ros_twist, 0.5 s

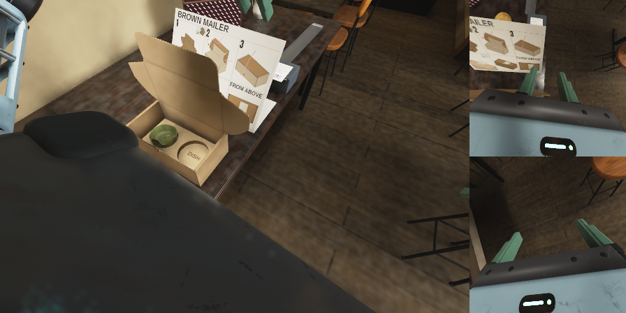R 610 -336 150, 56 7 -83, -8 -99 -13, 110. L 550 254 409, 59 -4 -81, -9 -100 -1, 40. Base. Head 35 57. Camera 182 41 565, 45 31 -84, 58 -82 0

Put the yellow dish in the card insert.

right_twist: {linear: {x: 0.000, y: 0.000, z: 0.000}, angular: {x: 0.00, y: 0.00, z: 0.00}}
right_gripper: {position: 0.110}
left_twist: {linear: {x: 0.000, y: 0.000, z: 0.000}, angular: {x: 0.00, y: 0.00, z: 0.00}}
left_gripper: {position: 0.040}
cmd_vel: {linear: {x: 0.058, y: -0.084}, angular: {z: 0.253}}
head: {pan: 0.00, tilt: 0.00}
